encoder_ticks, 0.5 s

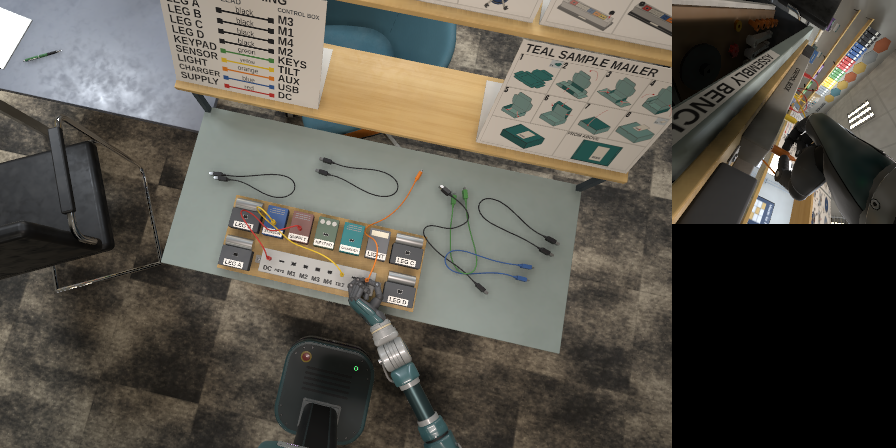R joints -6 33 -36 107 -165 3 104, 481 -37 940, 98 2 -20, -3 100 -1, 0, tips 17 37 106, 19 57 108, 6 46 63, -10 44 56, -22 42 51. Torso joints 848. Base. Camera 415 29 2155, 16 4 -99, 22 -98 -1
1985,2418,1642,3268,172,2080,3229,0,17,37,106,19,57,108,6,46,63,-10,44,56,-22,42,51,848,0,0,2048

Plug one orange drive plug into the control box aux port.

1967,2403,1649,3240,173,2020,3185,0,21,59,91,24,34,90,7,46,62,-11,44,56,-21,42,51,848,0,0,2048
